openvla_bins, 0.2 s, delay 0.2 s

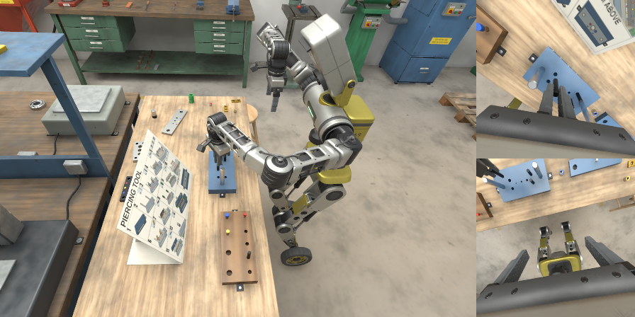R 136 -241 1045, -5 68 73, -7 -73 68, 110. L -84 12 1061, -5 69 72, -56 -62 55, 11. Base. Camera 921, 5 -68 -73

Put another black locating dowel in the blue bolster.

128 128 128 128 128 128 255 128 132 133 128 128 128 0 128 128 128
